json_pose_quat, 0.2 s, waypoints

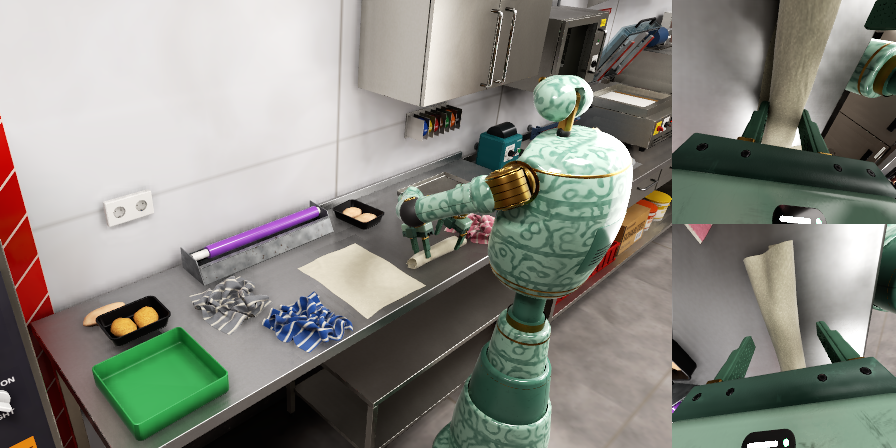R 378 -37 61, 24 0 -97, -97 -1 -24, 86. L 395 82 35, -37 0 -93, -93 -1 37, 40. Base. Camera -657 1504 1105, 64 -60 -48, -67 -74 3
{"right": {"position": [0.378, -0.037, 0.061], "rotation": [0.085, -0.706, 0.699, -0.083], "gripper": 0.086}, "left": {"position": [0.395, 0.082, 0.035], "rotation": [0.134, 0.698, -0.690, -0.134], "gripper": 0.040}, "base": [0.000, 0.000, 0.000]}

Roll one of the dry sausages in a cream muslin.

{"right": {"position": [0.375, -0.038, 0.063], "rotation": [0.115, -0.701, 0.694, -0.115]}, "left": {"position": [0.396, 0.082, 0.035], "rotation": [0.176, 0.689, -0.681, -0.177], "gripper": 0.038}}
